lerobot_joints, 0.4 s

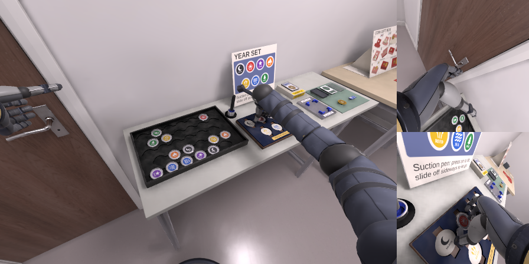R joints 59 33 -53 65 23 -83 73, 695 -363 899, 0 0 -100, 64 -77 0, 30, tips 16 15 107, 16 78 107, 7 44 75, -10 40 66, -21 39 60. L joints 79 74 -51 141 -129 103 -8, 483 321 1213, 89 -26 -37, -10 -91 40, 96, tips 15 12 123, 21 -106 124, 4 -106 125, -13 -107 122, -28 -104 102. Torso joints 712. Camera 131 -8 1425, 69 -7 -72, -10 -99 0
{"right_j1.pos": 59.3, "right_j2.pos": 32.9, "right_j3.pos": -52.7, "right_j4.pos": 64.5, "right_j5.pos": 23.3, "right_j6.pos": -83.3, "right_j7.pos": 72.5, "right_grip.pos": 32, "right_thumb_x.pos": 16.3, "right_thumb_y.pos": 15.5, "right_thumb_z.pos": 107.1, "right_index_x.pos": 15.9, "right_index_y.pos": 78.0, "right_index_z.pos": 107.3, "right_middle_x.pos": 6.6, "right_middle_y.pos": 43.8, "right_middle_z.pos": 74.7, "right_ring_x.pos": -10.2, "right_ring_y.pos": 39.8, "right_ring_z.pos": 65.8, "right_little_x.pos": -21.1, "right_little_y.pos": 38.5, "right_little_z.pos": 59.9, "left_j1.pos": 79.2, "left_j2.pos": 74.3, "left_j3.pos": -51.4, "left_j4.pos": 141.5, "left_j5.pos": -128.6, "left_j6.pos": 103.1, "left_j7.pos": -8.1, "left_grip.pos": 100, "left_thumb_x.pos": 15.0, "left_thumb_y.pos": 12.0, "left_thumb_z.pos": 123.1, "left_index_x.pos": 21.1, "left_index_y.pos": -105.7, "left_index_z.pos": 124.2, "left_middle_x.pos": 3.9, "left_middle_y.pos": -106.2, "left_middle_z.pos": 125.3, "left_ring_x.pos": -12.6, "left_ring_y.pos": -106.9, "left_ring_z.pos": 121.5, "left_little_x.pos": -28.2, "left_little_y.pos": -104.4, "left_little_z.pos": 102.2, "t1.pos": 712.2}

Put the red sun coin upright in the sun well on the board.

{"right_j1.pos": 59.1, "right_j2.pos": 32.7, "right_j3.pos": -52.7, "right_j4.pos": 64.2, "right_j5.pos": 23.2, "right_j6.pos": -83.0, "right_j7.pos": 72.5, "right_grip.pos": 28, "right_thumb_x.pos": 16.2, "right_thumb_y.pos": 19.1, "right_thumb_z.pos": 106.0, "right_index_x.pos": 15.9, "right_index_y.pos": 75.0, "right_index_z.pos": 107.3, "right_middle_x.pos": 6.6, "right_middle_y.pos": 43.8, "right_middle_z.pos": 74.7, "right_ring_x.pos": -10.3, "right_ring_y.pos": 39.7, "right_ring_z.pos": 65.9, "right_little_x.pos": -20.8, "right_little_y.pos": 38.6, "right_little_z.pos": 60.0, "left_j1.pos": 79.3, "left_j2.pos": 74.1, "left_j3.pos": -51.4, "left_j4.pos": 141.4, "left_j5.pos": -128.7, "left_j6.pos": 103.2, "left_j7.pos": -8.2, "left_grip.pos": 100, "left_thumb_x.pos": 15.0, "left_thumb_y.pos": 12.0, "left_thumb_z.pos": 123.1, "left_index_x.pos": 21.1, "left_index_y.pos": -105.6, "left_index_z.pos": 124.2, "left_middle_x.pos": 3.9, "left_middle_y.pos": -106.2, "left_middle_z.pos": 125.3, "left_ring_x.pos": -12.6, "left_ring_y.pos": -106.9, "left_ring_z.pos": 121.5, "left_little_x.pos": -28.2, "left_little_y.pos": -104.4, "left_little_z.pos": 102.2, "t1.pos": 712.1}
